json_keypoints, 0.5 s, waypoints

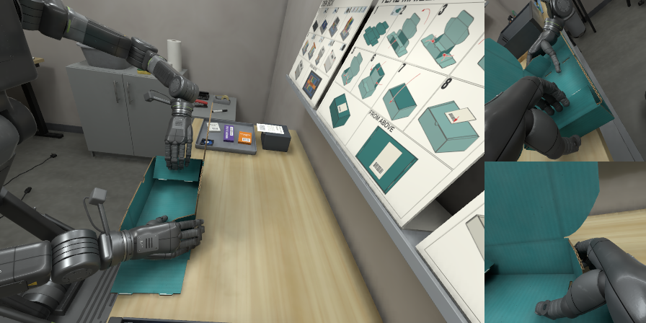R 496 -112 836, 25 78 -58, 96 -11 27, 82, tips 31 2 125, 21 100 125, 4 97 125, -12 94 121, -26 96 107. L 432 92 887, 0 -5 -100, -7 100 -5, 47, tips 15 -16 124, 21 -79 125, 4 -78 125, -12 -78 121, -28 -81 109. Base. Camera 591 -503 1303, 7 83 -55, 99 0 13
{"right": {"points": [465.9, -205.0, 905.2, 447.8, -106.3, 822.1, 545.0, -117.4, 850.0], "thumb": [30.5, 1.6, 125.0], "index": [20.6, 99.7, 124.9], "middle": [4.3, 96.8, 125.4], "ring": [-11.7, 93.5, 121.3], "little": [-26.3, 95.9, 106.6]}, "left": {"points": [431.5, 98.7, 1006.7, 429.8, 125.9, 885.1, 434.3, 58.8, 888.7], "thumb": [15.0, -15.8, 124.1], "index": [21.0, -78.5, 125.0], "middle": [4.1, -77.7, 125.2], "ring": [-12.3, -78.4, 121.4], "little": [-27.7, -80.7, 109.5]}, "base": [0.0, 0.0, 0.000]}

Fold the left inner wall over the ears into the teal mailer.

{"right": {"points": [463.3, -203.1, 895.7, 442.4, -105.9, 809.9, 544.3, -116.5, 839.3], "thumb": [15.1, -2.9, 124.7], "index": [21.2, 98.3, 125.7], "middle": [4.4, 97.0, 125.4], "ring": [-12.2, 93.1, 121.5], "little": [-27.8, 94.5, 107.3]}, "left": {"points": [432.6, 94.0, 983.7, 430.7, 118.4, 862.4, 434.8, 58.5, 865.2], "thumb": [15.1, -23.0, 123.2], "index": [21.0, -74.1, 125.0], "middle": [4.1, -75.8, 124.3], "ring": [-12.3, -73.4, 121.4], "little": [-27.7, -74.7, 109.5]}}
